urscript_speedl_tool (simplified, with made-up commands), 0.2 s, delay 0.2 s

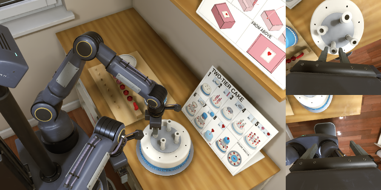R -100 906 415, 0 100 0, 47 0 -88, 110. L 44 1069 662, 1 100 -1, -7 -1 -100, 36. Base. Camera 1238, -1 78 62, 100 1 0

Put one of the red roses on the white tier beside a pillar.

right: speedl(in_tool([0.000, 0.000, 0.000, 0.00, 0.00, 0.00]), a=5)
right: rq_move(0)
left: speedl(in_tool([-0.016, -0.026, -0.130, 0.00, 0.01, 0.02]), a=5)
left: rq_move(172)
set_base([0.000, 0.000, 0.00])
